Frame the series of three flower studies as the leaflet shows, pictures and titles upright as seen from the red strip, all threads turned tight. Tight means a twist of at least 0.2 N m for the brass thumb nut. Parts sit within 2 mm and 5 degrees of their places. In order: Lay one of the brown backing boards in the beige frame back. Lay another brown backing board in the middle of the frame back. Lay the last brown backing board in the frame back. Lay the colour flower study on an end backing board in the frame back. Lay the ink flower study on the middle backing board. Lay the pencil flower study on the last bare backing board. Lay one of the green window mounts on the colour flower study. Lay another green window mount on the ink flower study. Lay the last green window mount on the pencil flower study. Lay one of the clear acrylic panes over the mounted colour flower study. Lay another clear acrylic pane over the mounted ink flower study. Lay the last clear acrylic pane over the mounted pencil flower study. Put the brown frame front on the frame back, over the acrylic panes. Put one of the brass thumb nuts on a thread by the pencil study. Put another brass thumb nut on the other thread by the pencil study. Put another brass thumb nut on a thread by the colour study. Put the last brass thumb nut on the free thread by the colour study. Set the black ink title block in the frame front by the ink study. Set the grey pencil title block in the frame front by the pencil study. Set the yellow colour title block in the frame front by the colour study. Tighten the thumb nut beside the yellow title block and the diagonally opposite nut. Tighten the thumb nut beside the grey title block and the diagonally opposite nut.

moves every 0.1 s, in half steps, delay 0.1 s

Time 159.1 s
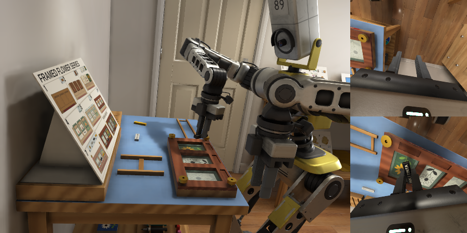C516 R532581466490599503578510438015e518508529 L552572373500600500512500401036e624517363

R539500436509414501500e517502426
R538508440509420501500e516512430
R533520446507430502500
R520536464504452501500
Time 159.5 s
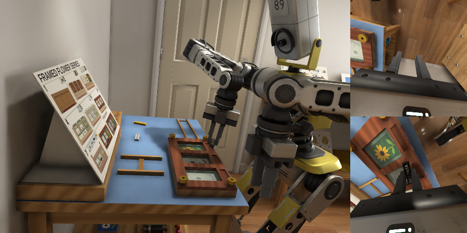C516 R540581454487599503598513487015e520509517 L552572372500600500512500401036e624517363

R509544482503476501500
R503532495500490500500
hold
hold
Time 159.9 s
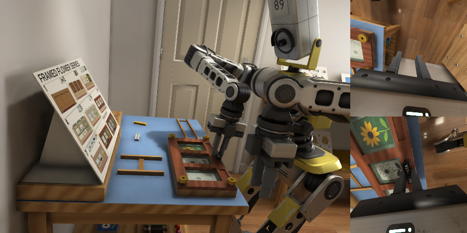C516 R543589449486599502598514511015e521514510 L552573372500600500512500401036e624517363

hold
R499502503500502500500
R499506504
R499510504
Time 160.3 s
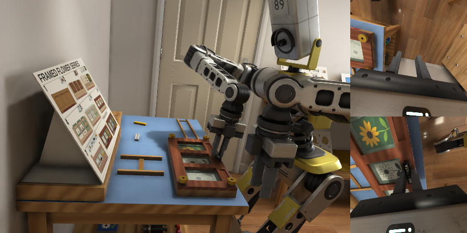C516 R543589449486599502598514511015e521514511 L552573372500600500512500401036e624517363

R501510502
R501506497
R505502494499500496500
R503502497499500490500
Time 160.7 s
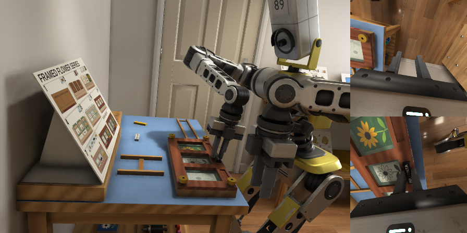C516 R543591449486599502599514511015e521515510 L552572372500600500512500401036e624517363

R500504500497500484500
R498506501497500482500
R496504501497500484500
R498502501
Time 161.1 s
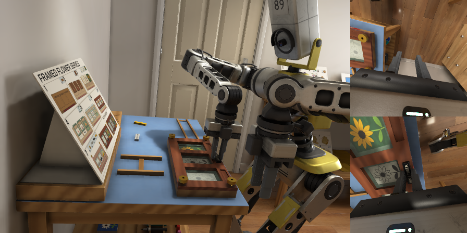C516 R543592449497600500599503510015e519518513 L552572373500600500512500401036e624517363

hold
R500500500500500500500
hold
R500500500500500500510
hold
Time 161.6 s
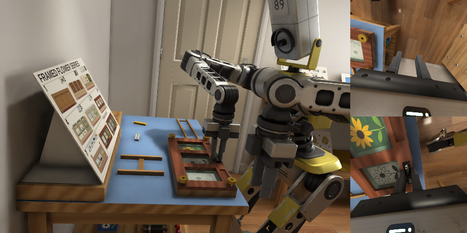C516 R543592449500600500599500511015e518519515 L552572372500600500512500401036e624517363

hold
hold
R501496502
R497476503500504500500
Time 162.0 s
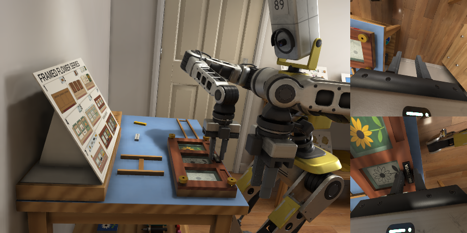C516 R543592449500600500599500511025e518519515 L552572372500600500512500401036e624517363

R490454507499512498500
R470454520499538498503
R449466532497564497505e491474553
R435482541497580497500
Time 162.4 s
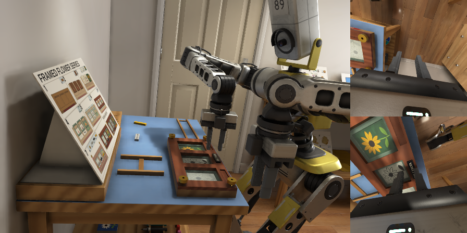C516 R537583453501600499599499484030e517514522 L552573372500600500512500401036e624517363

R433494546496586495500
R431500547496588495500
R429500547497588497500
R428498545499588496500
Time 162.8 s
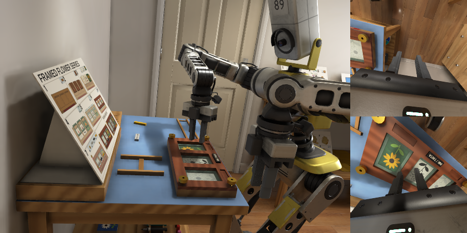C516 R522582463502600495569495428030e515514536 L552572373500600500512500401036e624517363

R428500545498588494504e502494554
R431500547498588492500
R431500547498588494500
R429500547498588492500
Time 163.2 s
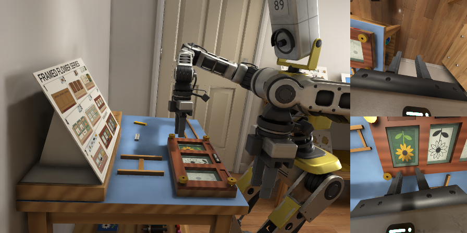C516 R509582471503600492519491402034e515513545 L552573372500600500512500401036e624517363

R430500545498588492500
R430500545497588490500e506498532
R430500545499586490503
R429498547499586490500
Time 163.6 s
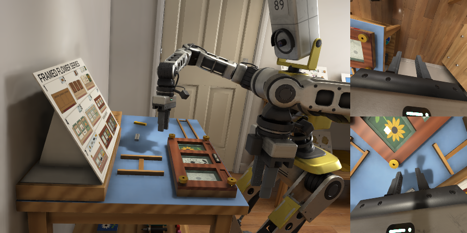C516 R494582481503599488455491411034e516514554 L552572372500600500512500401036e624517363

R431500547496588489500
R430500545496588489500
R432504544499586490500
R439518540499574490500
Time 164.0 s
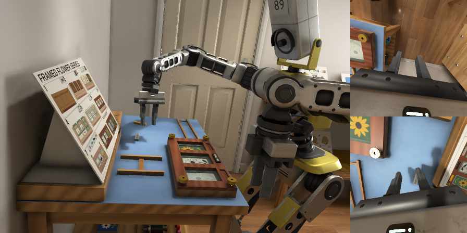C516 R478582491503599484410496457037e517516558 L552572373500600500512500401036e624517363

R451534532498560492500e499512503
R470548518499536496500
R489548505500514500500
R498532501
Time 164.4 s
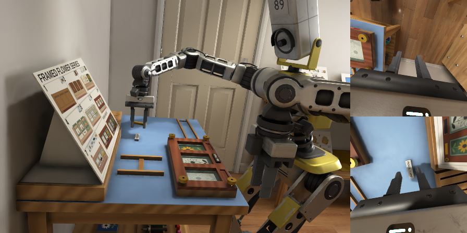C516 R470590497502598483400501493037e516519558 L552572373500600500512500401036e624517363

hold
R500500500
hold
R500502500500500500497
R500512500
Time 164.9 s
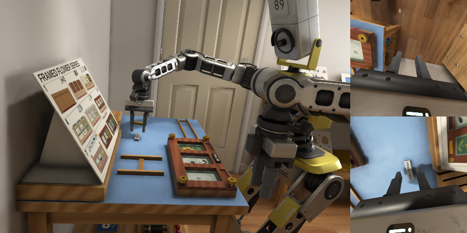C516 R470592497501598483400500493034e516520558 L552573373500600500512500401036e624517363

R500524500500498500494
R500530500
R500528500
R498516501
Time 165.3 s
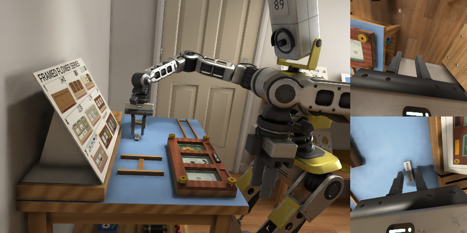C516 R470597497501598483400500492028e515522558 L552573372500600500512500401036e624517363

R498506501500500500479
hold
hold
hold
R500494500
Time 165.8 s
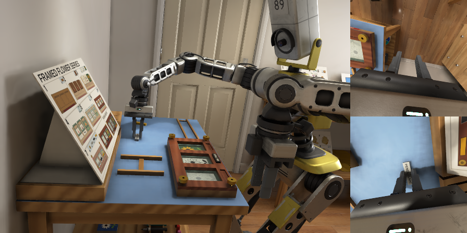C516 R469599497501598483400500492015e515524557 L552572373500600500512500401036e624517363

R500474500
R501450497
R506428494
R516422485
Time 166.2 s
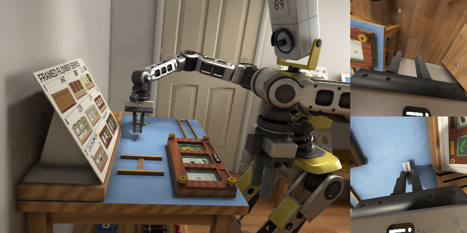C516 R470591497501598483400500492015e516521558 L552572373500600500512500401036e624517363

R541440462501500497500
R561466439501500496500e501470477
R574488427503498495500e500474466
R578498426503498495500
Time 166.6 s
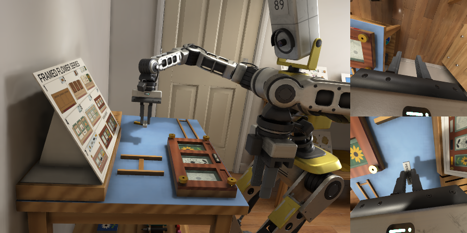C516 R479581487503599483400502492015e517514557 L552573372500600500512500401036e624517363

R579500425
R577498424501500496500
R577498424501500496500
R577500424501498496500
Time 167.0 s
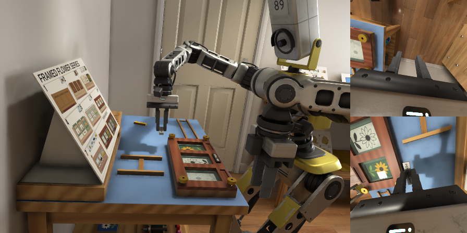C516 R496580471506599485401505491015e516511547 L552572373500600500512500401036e624517363

R578500426501498496500e504486438
R578500426501500496500e507486433
R578500426501500496500e510490430
R577500424501498496500
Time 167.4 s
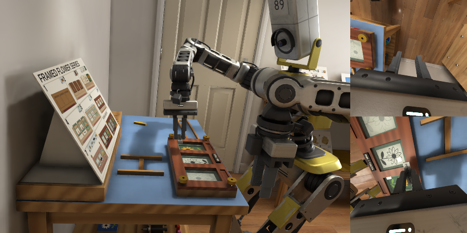C516 R513580455509599486401508491015e517508534 L552572372500600500512500401036e624517363

R577498424501498496500
R578498426501500496500
R578500426501500496500
R578500426501498496500
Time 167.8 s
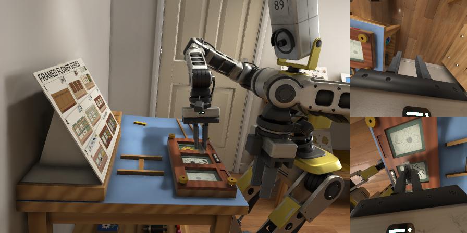C516 R529580439512598487401511490015e520508518 L552572373500600500512500401036e624517363

R574508429501498496500
R566518436
R543534457499500498500
R521544479
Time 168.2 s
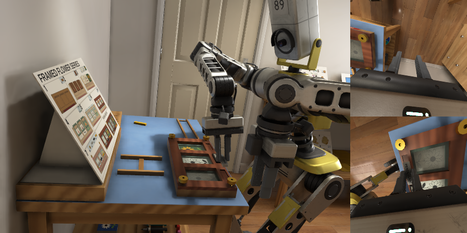C516 R544583425515598488402514489015e527511502 L552573372500600500512500401036e624517363

R506534494
hold
hold
hold
R498504501
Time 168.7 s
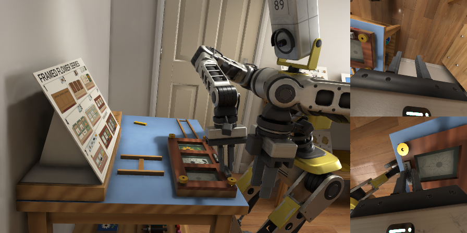C516 R546588423515598488402514489015e528514498 L552572373500600500512500401036e624517363

R498508501
R500510500
R500508500
R499506498
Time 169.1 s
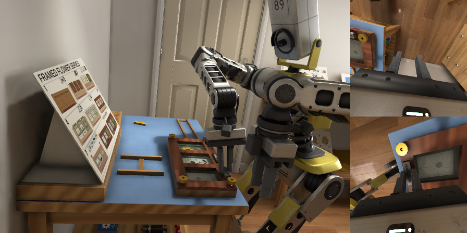C516 R546590423515598488402514489015e528515498 L552573373500600500512500401036e624517363

R497504497499500504500
R497502497497500509500e508482498
R499502498494500514500
R502504499493500517500
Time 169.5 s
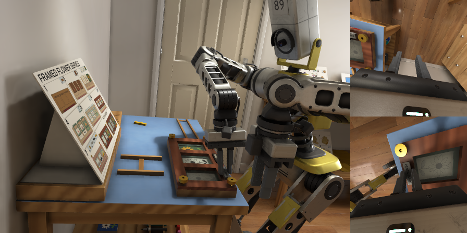C516 R545591423512598487401511489015e529514498 L552572372500600500512500401036e624517363

R503506501494500514500
R503504501496500508500
hold
hold
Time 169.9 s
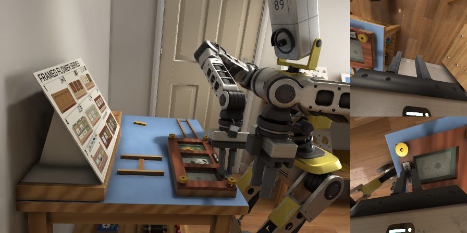C516 R546591423502598483401500489015e530510498 L552573372500600500512500401036e624517363

hold
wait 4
R500500500501500502510
hold
R502500499500500500500
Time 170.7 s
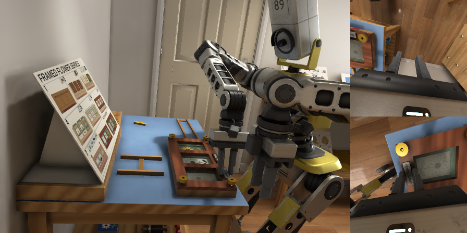C516 R546591423502598483401500489025e530509498 L552572373500600500512500401036e624517363

hold
R499486503
R494460508500498500500
R481450527501492502500
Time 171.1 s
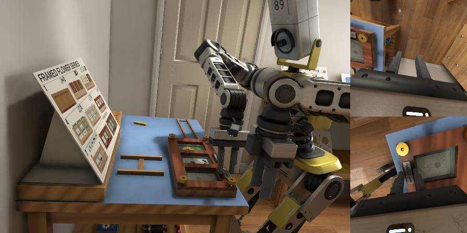C516 R545588424502598483401500489025e530507499 L552573372500600500512500401036e624517363

R463460557503484501500
R446478582503478501503
R439492592503474503500
R439498594505472503500
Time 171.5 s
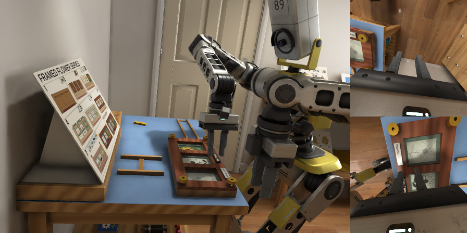C516 R537582436503599484403499477028e525504510 L552573373500600500512500401036e624517363

R439500594505474503500e473500590
R437502595505474503500e480502590
R437502595503474503500e484508591
R437500595505474503503e490510589
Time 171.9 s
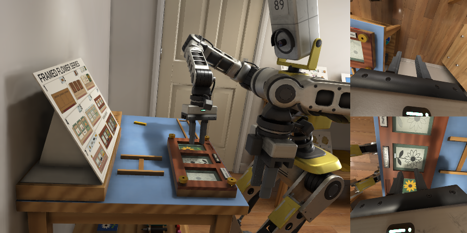C516 R522582459503599487411497455028e518505535 L552573372500600500512500401036e624517363

R439500594505474503500e497508585
R439500592505472503500
R437502593503472503500
R437502595503474503500
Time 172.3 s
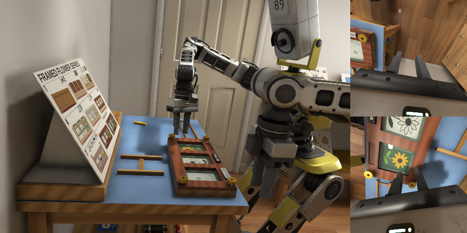C516 R510582477504599491420497440031e518507548 L552573372500600500512500401036e624517363

R437500595505474503500
R437500593505474503500e515512562
R437500593505474503500e518512557
R437500595503474503503e519514555
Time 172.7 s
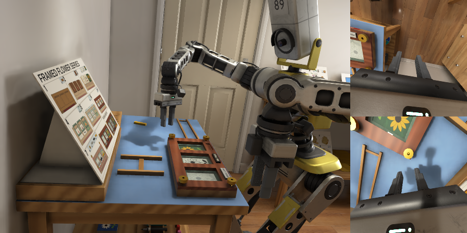C516 R497582497503600494433498426031e520511564 L552572372500600500512500401036e624517363

R437500595503472503500e520514550
R437500595503472503500
R439500592505474503500
R437502593505474503500
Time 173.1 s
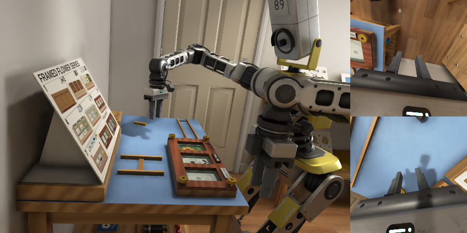C516 R482582520502600497450498413034e525515577 L552572373500600500512500401036e624517363

R437500593503472503500
R442510589503474503503
R449524579503478503500
R463540555503484503500e499514503
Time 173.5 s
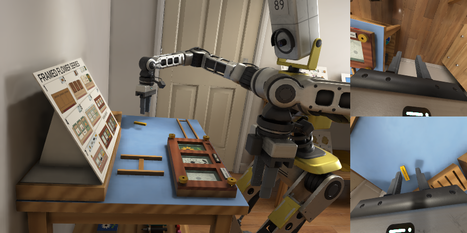C516 R471584537501600499465499406037e527518581 L552572373500600500512500401036e624517363

R479552527503492501500e497512497
R494544506
R500524500
R500504500501500502500
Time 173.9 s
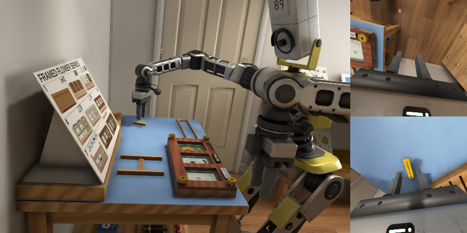C516 R467593542501600500471500404037e526521580 L552573372500600500512500401036e624517363

hold
hold
hold
R500512500500496500497
R497526499500494500491
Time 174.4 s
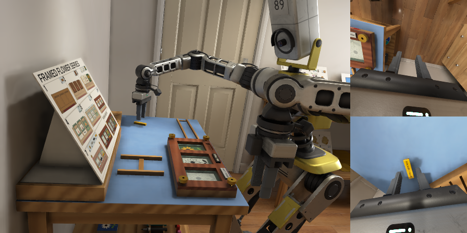C516 R467593542500600500471500404036e526521581 L552572372500600500512500401036e624517363

R497532499
R500526500500498500500
R500516500
R500506500500498500479
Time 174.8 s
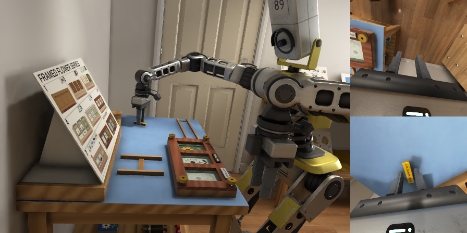C516 R467599542500600500474500404028e525523580 L552572373500600500512500401036e624517363

hold
hold
hold
R500494500
R500472500
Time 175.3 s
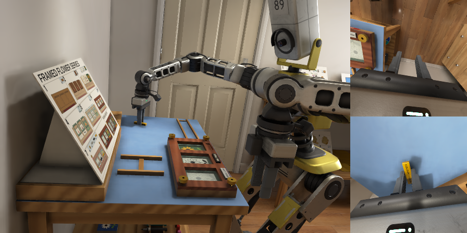C516 R467599542500600500474500403015e525524580 L552573373500600500512500401036e624517363

R501448497500502500500
R508426491500504500500
R522420483501510497500
R546442461501522496500e509468503
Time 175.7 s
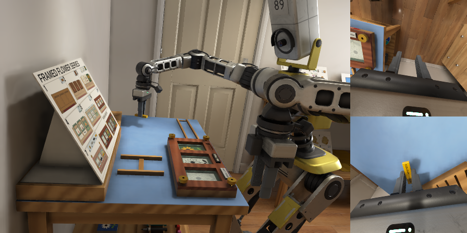C516 R468587541500600500472500404015e526521581 L552573373500600500512500401036e624517363

R567470438501532496500
R579490425503536495500
R583498424503538495500
R583500424503540495500
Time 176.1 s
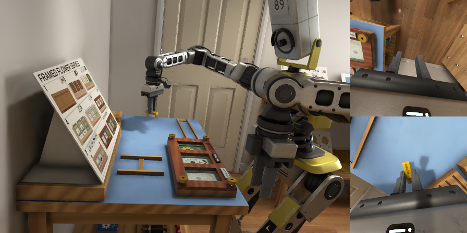C516 R482581528503600501451503413015e528515581 L552573372500600500512500401036e624517363

R583500424501540496500e490480476
R583500424500540494500
R585500423500540494500
R583498422501540496500
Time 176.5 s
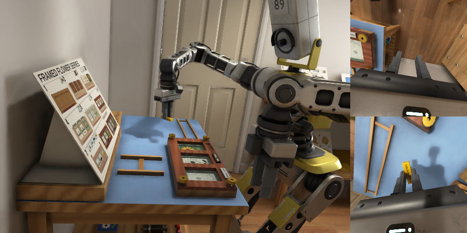C516 R500581511507600501428506431015e526512576 L552572373500600500512500401036e624517363

R583498422503540495500e483476447
R583500422503540495500e484472440
R583500424500540494500e486474435
R583498424500540494500
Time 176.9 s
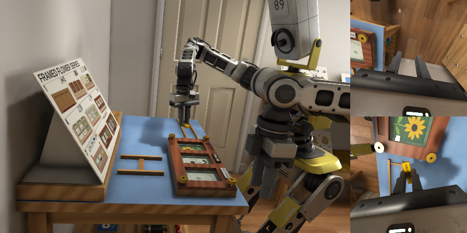C516 R518581495510600501412509454015e522507565 L552572372500600500512500401036e624517363

R583500424501540496500
R579506425501538496500
R571516432501534496500
R548534454501524496500
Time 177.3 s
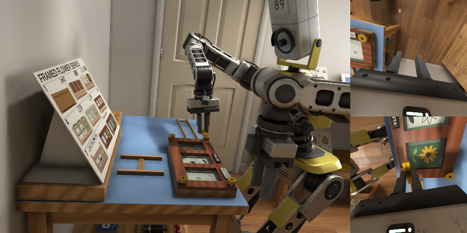C516 R535582479513599499403513481015e520502549 L552573372500600500512500401036e624517363

R525546478499512498500e494510462
R506534494
R501514497500502500500
hold
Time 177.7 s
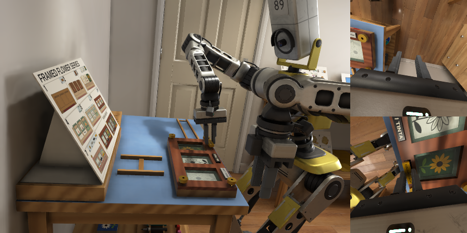C516 R540589474514599498402514489015e519503540 L552573373500600500512500401036e624517363

R498500501
hold
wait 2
R498498501
hold
